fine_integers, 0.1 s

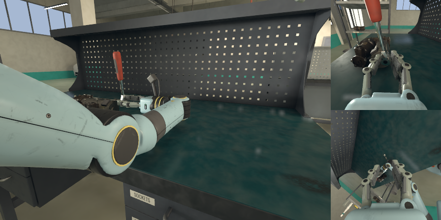R 700 -24 371, 28 40 -87, -69 -55 -47, 34. L 657 456 73, -1 100 -1, 100 1 -3, 25. Head 26 16. Camera 166 41 214, 87 42 -27, 44 -90 0
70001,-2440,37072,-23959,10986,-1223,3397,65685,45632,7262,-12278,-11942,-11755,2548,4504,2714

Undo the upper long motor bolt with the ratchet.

70018,-2456,37057,-23957,10987,-1225,3394,65650,45589,7393,-14136,-8174,-8163,1740,4505,2718
